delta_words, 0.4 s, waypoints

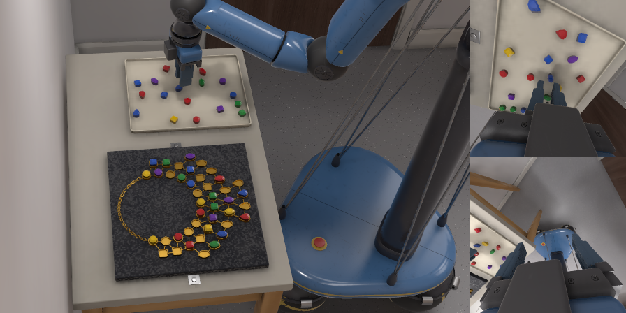R 83 1246 1546, 0 100 0, 44 0 90, 94. L -1 1337 1277, 0 100 0, -34 0 94, 19. Base. Camera 1387, 7 79 62, 100 -9 0

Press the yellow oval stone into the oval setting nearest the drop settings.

R right 0 L right 9 down 11 away 36 tipaway 0 B500500500
